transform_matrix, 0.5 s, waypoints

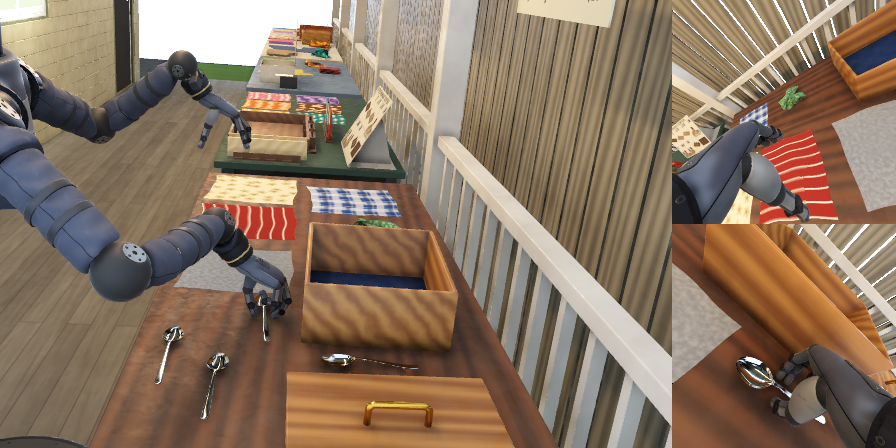R 569 -163 15, 0 0 -100, 99 -17 0, 26, tips 15 26 124, 24 67 125, 7 67 125, -10 40 66, -22 39 60. L 555 302 262, 0 0 -100, -100 0 0, 96, tips 15 12 123, 21 -106 124, 4 -106 125, -13 -107 122, -28 -104 102. Base. Camera 251 -1453 686, 32 89 -33, 95 -31 8
right matrix: 0.165 0.986 -0.001 0.569 0.986 -0.165 -0.001 -0.163 -0.001 0.000 -1.000 0.015; gripper: 0.026; thumb: 0.015 0.026 0.124; index: 0.024 0.067 0.125; middle: 0.007 0.067 0.125; ring: -0.010 0.040 0.066; little: -0.022 0.039 0.060
left matrix: 0.000 -1.000 -0.001 0.555 -1.000 0.000 -0.001 0.302 0.001 0.001 -1.000 0.262; gripper: 0.096; thumb: 0.015 0.012 0.123; index: 0.021 -0.106 0.124; middle: 0.004 -0.106 0.125; ring: -0.013 -0.107 0.122; little: -0.028 -0.104 0.102
base: 0.000 0.000 0.000

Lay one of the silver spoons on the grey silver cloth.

right matrix: 0.165 0.986 -0.001 0.569 0.986 -0.165 -0.001 -0.163 -0.001 -0.001 -1.000 0.014; gripper: 0.010; thumb: 0.015 0.033 0.124; index: 0.024 0.056 0.126; middle: 0.007 0.058 0.125; little: -0.021 0.039 0.059
left matrix: 0.000 -1.000 0.000 0.555 -1.000 0.000 0.000 0.302 0.000 0.000 -1.000 0.262
